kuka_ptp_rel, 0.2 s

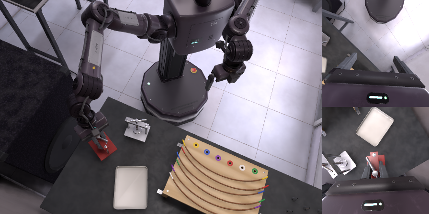R joints -3 126 -12 77 -54 47 77, 473 -599 140, 38 13 -92, 32 -95 0, 20. L joints 162 -11 -132 79 -35 79 -166, 436 -85 245, 0 0 -100, 0 100 0, 110. Torso joints 503. Camera 800 -546 1074, -38 21 -90, 36 93 7

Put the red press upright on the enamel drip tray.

R: PTP_REL {A1 -7.71, A2 0.31, A3 9.37, A4 -0.74, A5 0.17, A6 -6.08, A7 13.22}
R: GRIP(0.0)
L: PTP_REL {A1 0.06, A2 0.01, A3 0.05, A4 0.04, A5 -0.02, A6 -0.01, A7 0.03}
